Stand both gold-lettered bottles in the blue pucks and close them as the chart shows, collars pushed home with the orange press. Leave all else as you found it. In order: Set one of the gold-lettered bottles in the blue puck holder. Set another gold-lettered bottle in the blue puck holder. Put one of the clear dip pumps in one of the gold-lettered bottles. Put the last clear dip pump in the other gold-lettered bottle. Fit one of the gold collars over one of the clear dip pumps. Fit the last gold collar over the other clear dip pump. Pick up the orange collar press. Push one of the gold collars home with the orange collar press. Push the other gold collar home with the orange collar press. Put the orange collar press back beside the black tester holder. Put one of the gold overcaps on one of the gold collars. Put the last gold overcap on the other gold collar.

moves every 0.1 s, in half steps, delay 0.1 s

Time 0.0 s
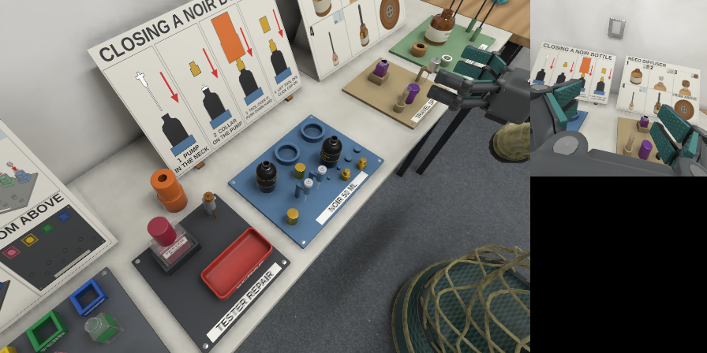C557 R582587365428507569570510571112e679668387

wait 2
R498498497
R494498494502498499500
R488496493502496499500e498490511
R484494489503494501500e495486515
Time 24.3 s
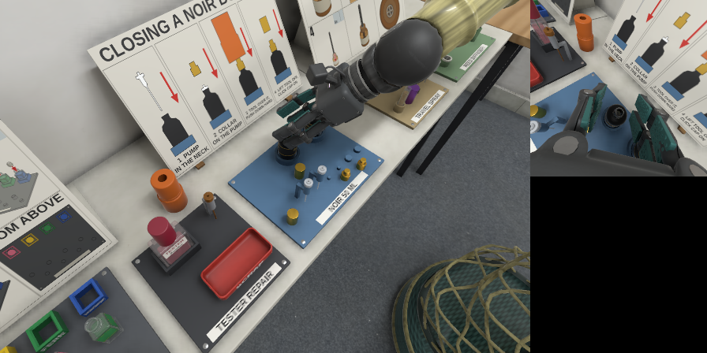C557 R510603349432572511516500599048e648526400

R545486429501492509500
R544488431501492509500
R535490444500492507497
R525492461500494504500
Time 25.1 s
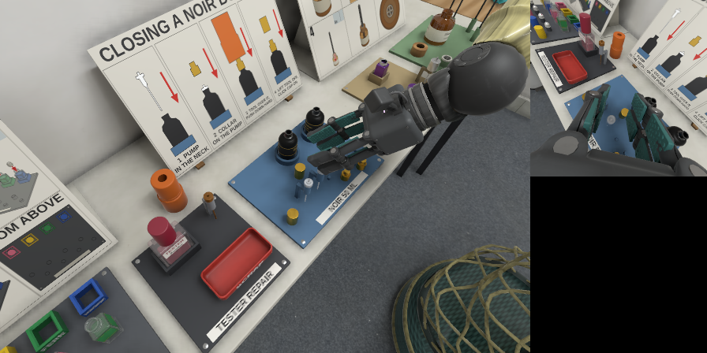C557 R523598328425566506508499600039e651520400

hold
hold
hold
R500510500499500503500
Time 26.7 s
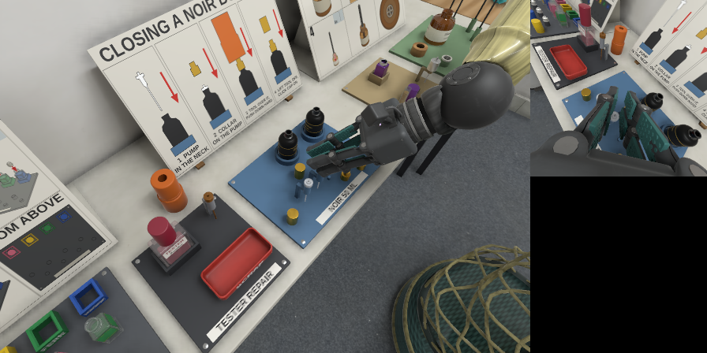C557 R523604329424565506508500600014e650525401

hold
R500484500
R500466500
R500448500
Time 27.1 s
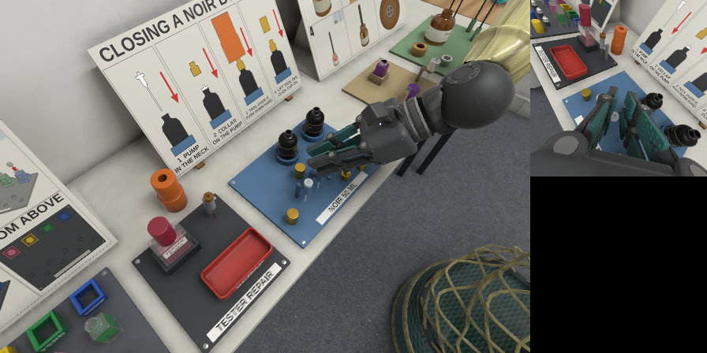C557 R523602329424565506508500600014e651523401

R500436500
R500428500
R498430501
R492446510
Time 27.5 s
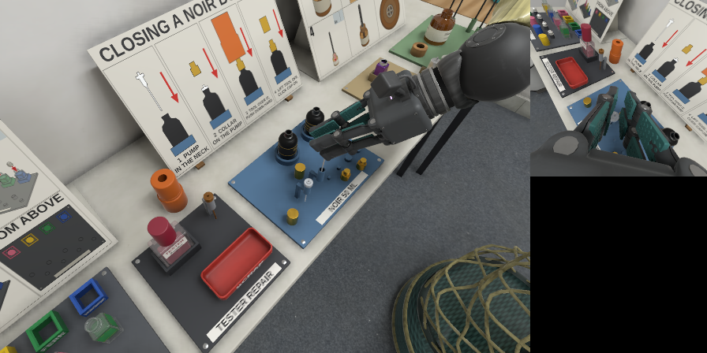C557 R523590329424565506508500600014e654517400

R486468523500502500500
R473488543500506500500
R462500560500508500500
R456508569500508500500
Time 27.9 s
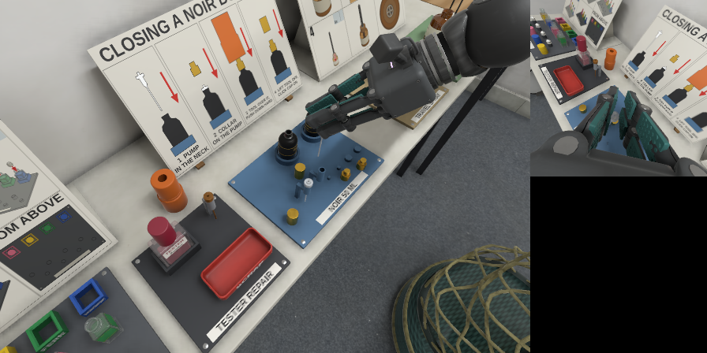C557 R520582334425565508510500600014e656513399

R457510570500508500500
R466506558500508500500
R475504539501506502500
R486502523
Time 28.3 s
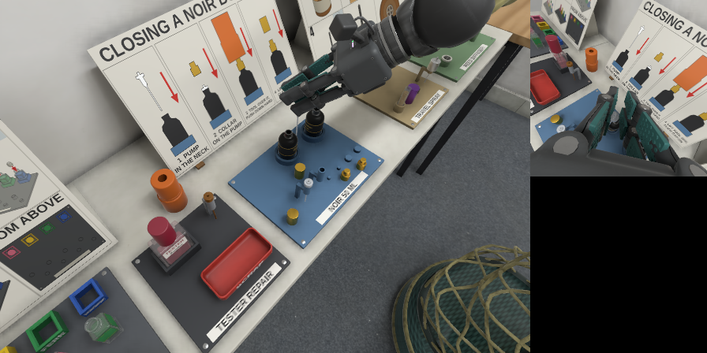C557 R511583348426566512516500599014e654517400

R491500513
hold
R500500500
hold
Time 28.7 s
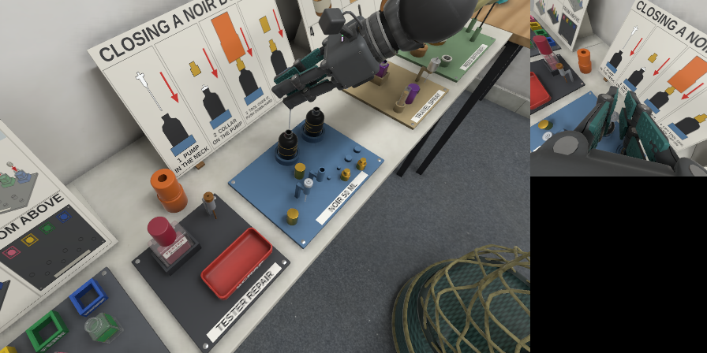C557 R509584352425565513517500599014e654518401

hold
hold
R499514498
R499532498
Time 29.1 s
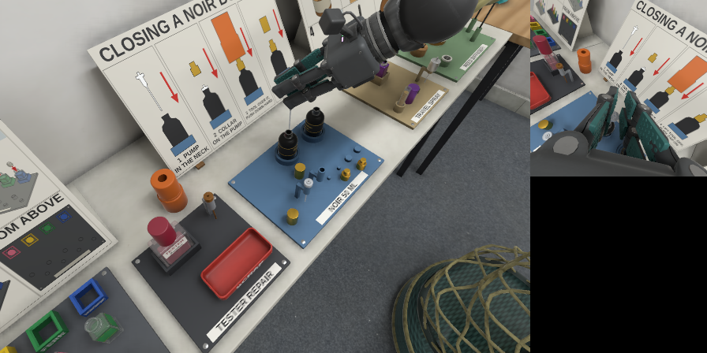C557 R509584352425565513517500599014e654519401

R499548498
R499556498
R502556499
R502550499
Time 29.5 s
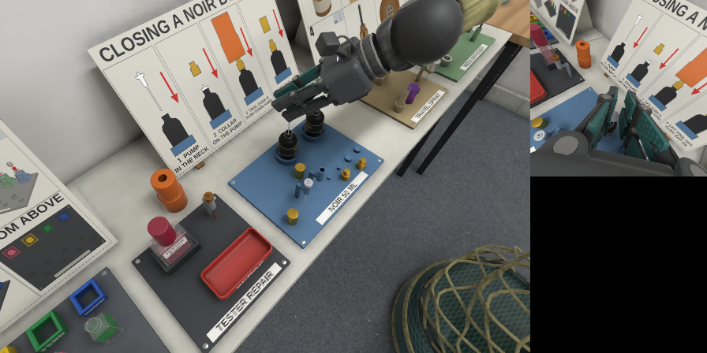C557 R508595351425565513517500599014e651525402

R500538500
R500528500
R500520500
R500514500
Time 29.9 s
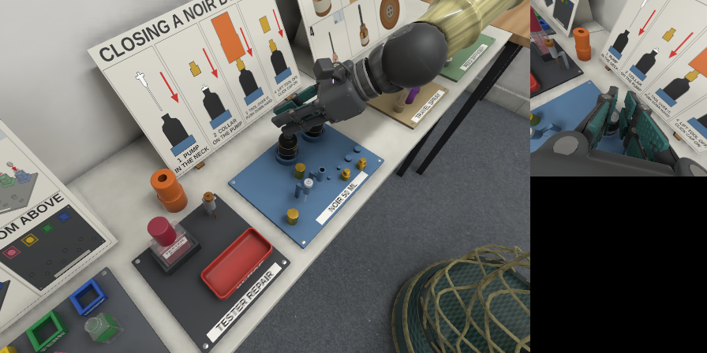C557 R508602351425565513517500599014e650528403

R499514503499502498500
R498516501
R498518501499500498500
R498516501
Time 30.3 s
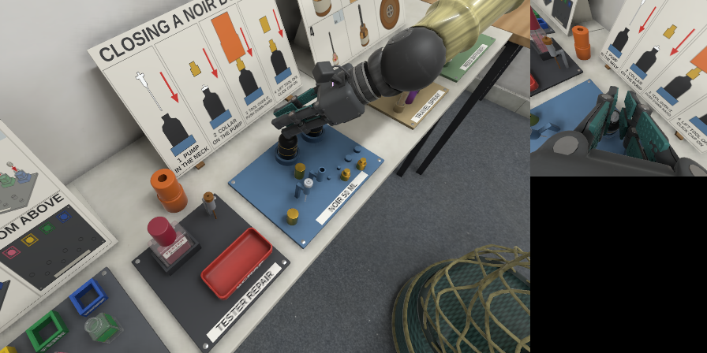C557 R508603352425565513517500599015e649529403

R500510500
R499504498
R499502498
hold
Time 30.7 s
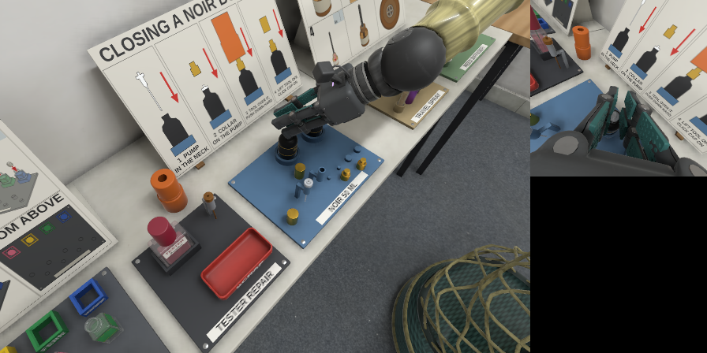C557 R508603351425565513517500599015e650529403

R500502500500500500500
hold
hold
R500502500500500500517
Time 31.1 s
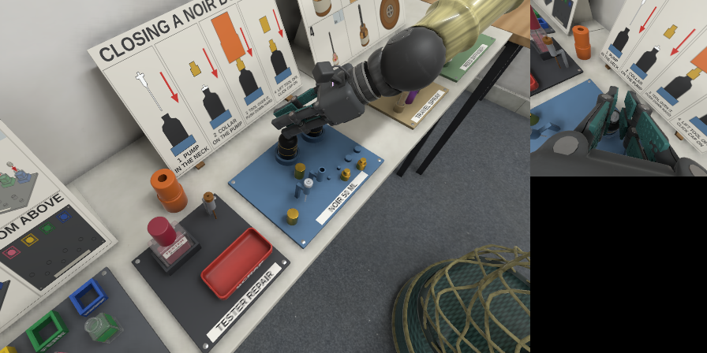C557 R508603352425565513517500599015e650529403

hold
hold
hold
hold
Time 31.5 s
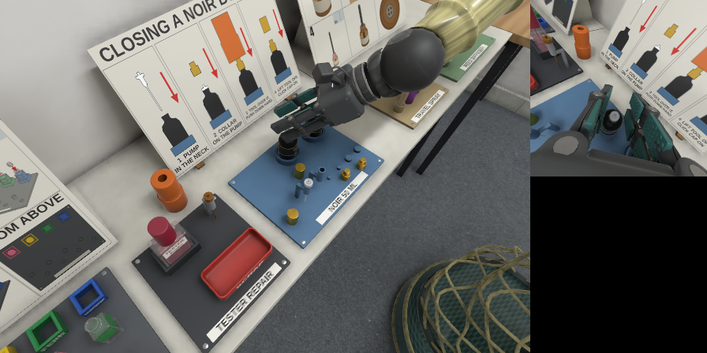C557 R508604351425565513517500599032e650529403

hold
R500482500
R501466497
R505466485500498500500
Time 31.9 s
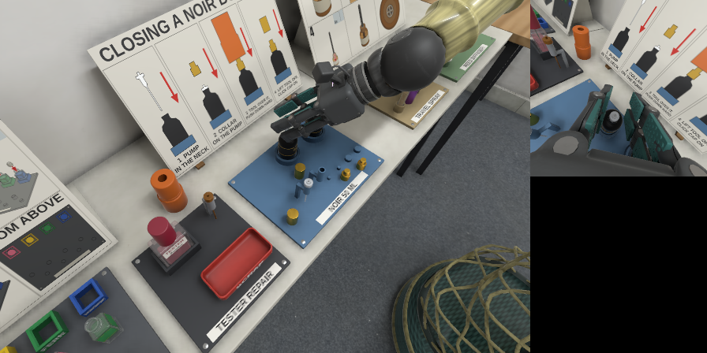C557 R508602352425565513517500599032e650528403

R507476470500496500503
R512490445500494500500
R519498422502490499504
R523502407502488499500e482486476
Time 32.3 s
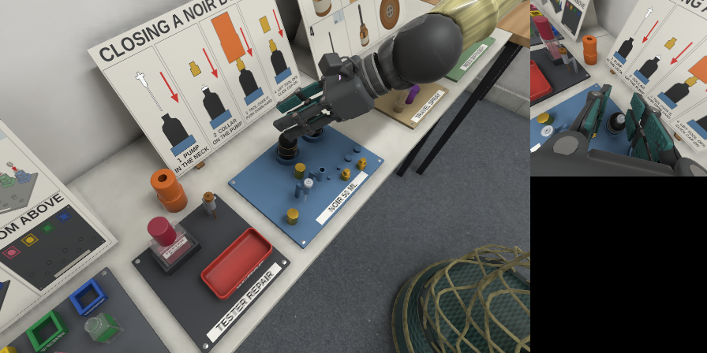C557 R511597342425565510513500599037e649524400

R523504409500488500500e481486474
R518506424500490500500e483494480
R513504446499494498500
R509502466499496498500
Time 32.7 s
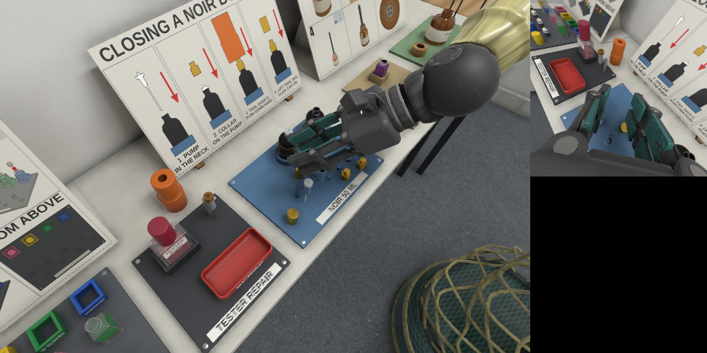C557 R515597326424565505506499600037e646522396

R505500482
R503500493
hold
R500500500
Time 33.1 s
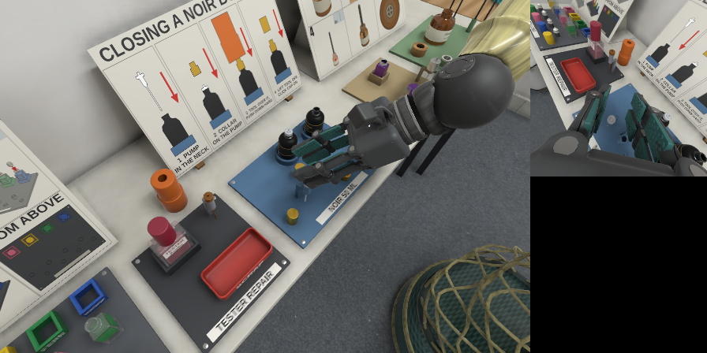C557 R516598321425566504504499600037e645522394

hold
hold
R500510500
R500522500500500500492
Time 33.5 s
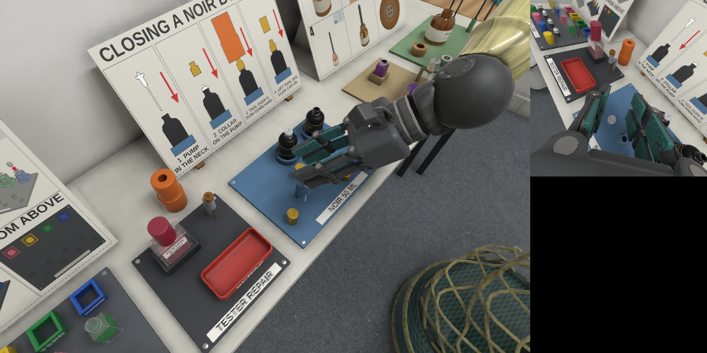C557 R516598321425566504504499600037e645522395

R501528497
R501524497500500500490
R500516500
R500510500
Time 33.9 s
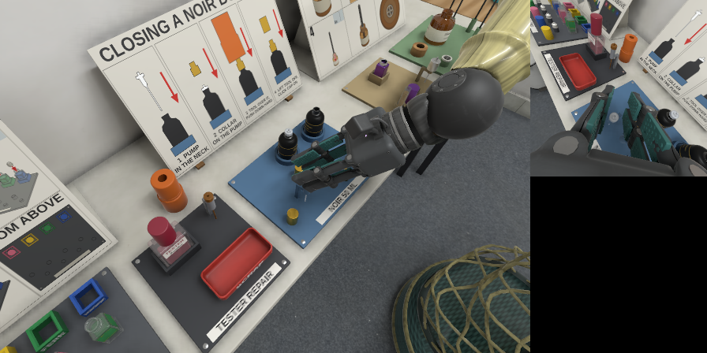C557 R516603321425566504504499600026e643525395

R500504500
hold
R500500500500500500484
hold
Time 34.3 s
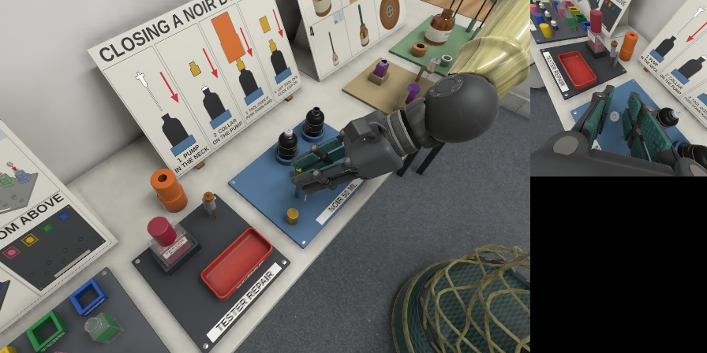C557 R516604321425566504504499600026e643526395

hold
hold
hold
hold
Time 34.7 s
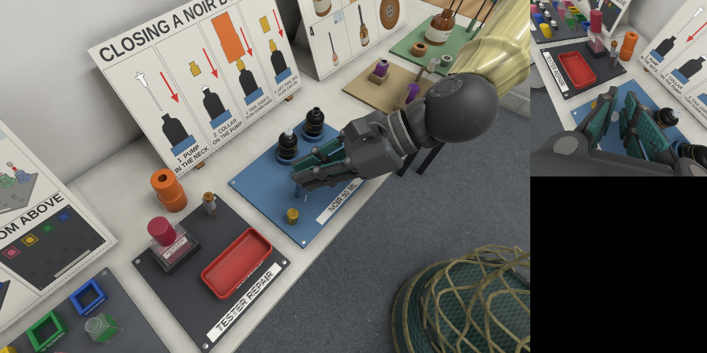C557 R516604321425566504504499600014e643526395

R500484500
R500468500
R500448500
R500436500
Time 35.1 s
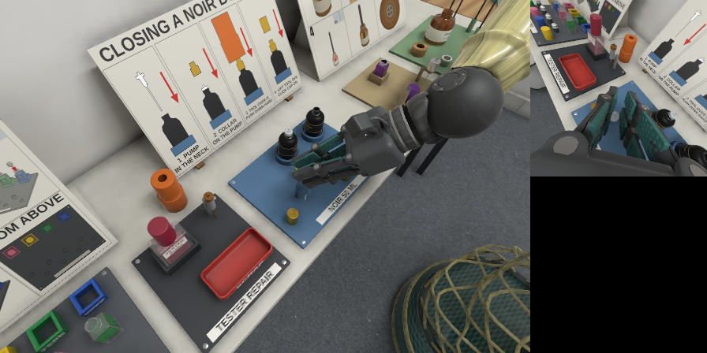C557 R516600321425566504504499600015e645522394

R500428500
R501432502
R502446511
R503464524
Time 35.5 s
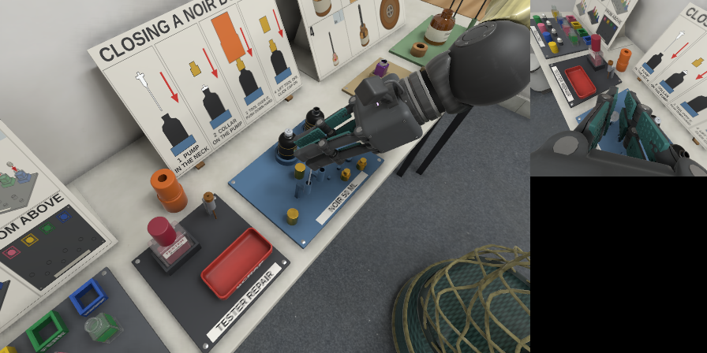C557 R516585322425566504504499600015e649515394

R509482547498502501500
R512496566
R515504583500504500500
R519506592500506500500
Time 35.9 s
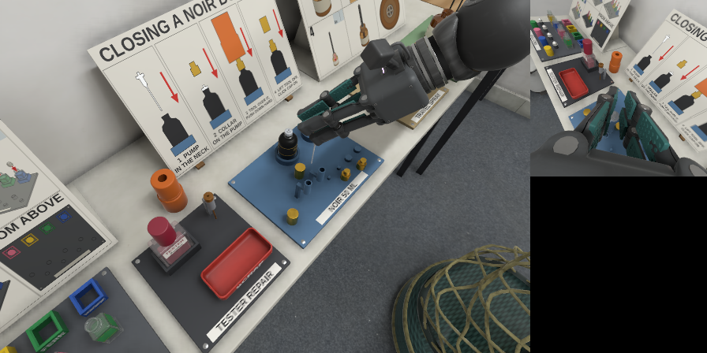C557 R518582333425566504505500600014e656515401

R519506597
R517506596502504499500
R515504590502506499500
R516504580500506500500
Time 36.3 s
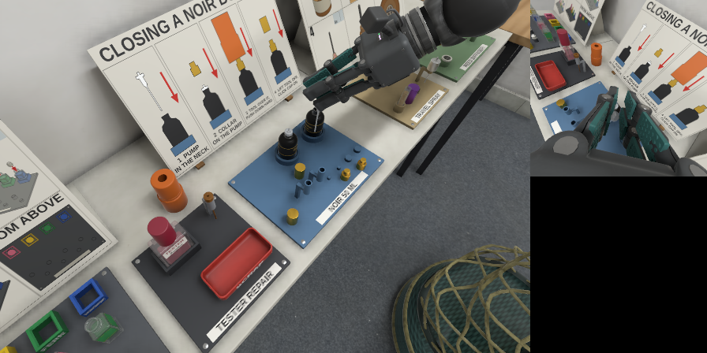C557 R521583352425566507508500600014e665517408

R513504561
R509502544500502500500
R505502526
R501500513
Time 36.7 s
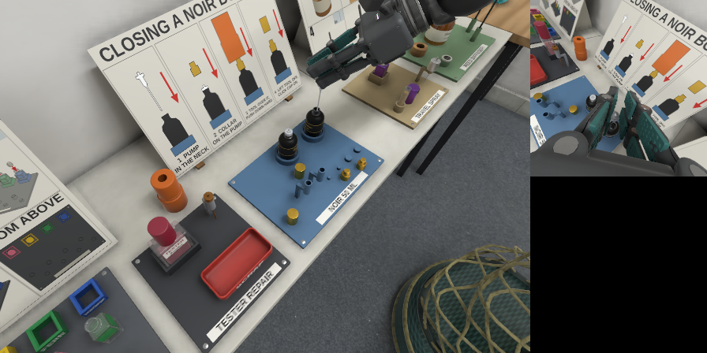C557 R524584366425566508511500599014e672518414

hold
hold
hold
R500500500
